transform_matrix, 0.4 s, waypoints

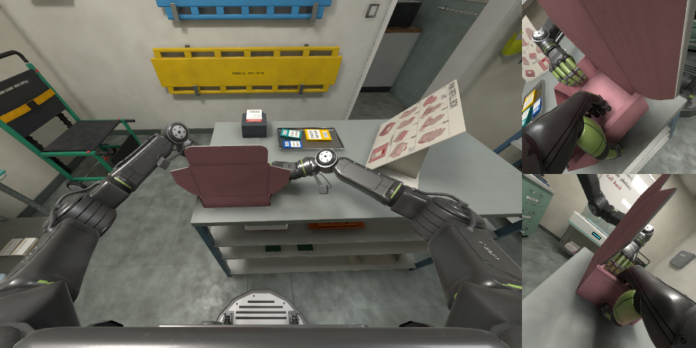R 478 -26 874, 0 45 -89, 1 89 45, 17, tips 13 33 123, 21 62 124, 4 68 123, -12 65 121, -28 69 109. L 490 177 871, -4 8 -100, 23 97 6, 67, tips 15 -6 124, 21 -88 126, 4 -88 125, -12 -89 122, -27 -91 109. Base. Head 0 49. Camera 98 0 1386, 66 0 -75, 0 -100 0
right matrix: -1.000 0.008 0.005 0.478 0.010 0.893 0.451 -0.026 -0.001 0.451 -0.893 0.874; gripper: 0.017; thumb: 0.013 0.033 0.123; index: 0.021 0.062 0.124; middle: 0.004 0.068 0.123; ring: -0.012 0.065 0.121; little: -0.028 0.069 0.109
left matrix: -0.973 0.227 -0.041 0.490 0.224 0.972 0.076 0.177 0.058 0.065 -0.996 0.871; gripper: 0.067; thumb: 0.015 -0.006 0.124; index: 0.021 -0.088 0.126; middle: 0.004 -0.088 0.125; ring: -0.012 -0.089 0.122; little: -0.027 -0.091 0.109
base: 0.000 0.000 0.000
head: 0.001 0.850

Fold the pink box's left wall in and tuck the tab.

right matrix: -1.000 0.011 0.004 0.480 0.011 0.829 0.560 -0.025 0.002 0.560 -0.829 0.875; gripper: 0.002; thumb: 0.015 0.056 0.114; index: 0.020 0.047 0.118; middle: 0.004 0.067 0.123; ring: -0.012 0.064 0.121; little: -0.027 0.066 0.109
left matrix: -0.972 0.227 -0.055 0.487 0.220 0.969 0.116 0.179 0.080 0.101 -0.992 0.856; gripper: 0.074; thumb: 0.015 -0.005 0.124; middle: 0.004 -0.100 0.127; ring: -0.012 -0.088 0.122
